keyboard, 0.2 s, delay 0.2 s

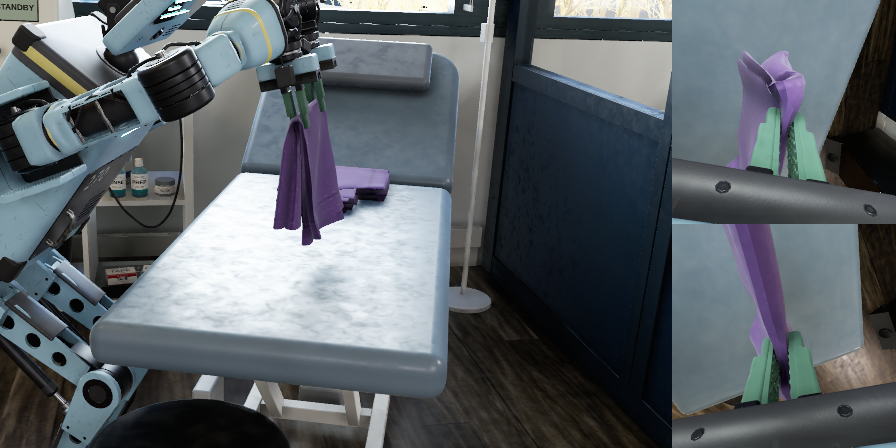R -53 331 1585, 25 97 -4, 96 -26 -15, 10. L -24 331 1766, 25 97 -3, 96 -25 -14, 9. Base. Camera 1358, 1 32 95, 100 -4 0

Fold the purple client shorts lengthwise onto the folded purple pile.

R> x4 L> x3 B 0 20 0.0
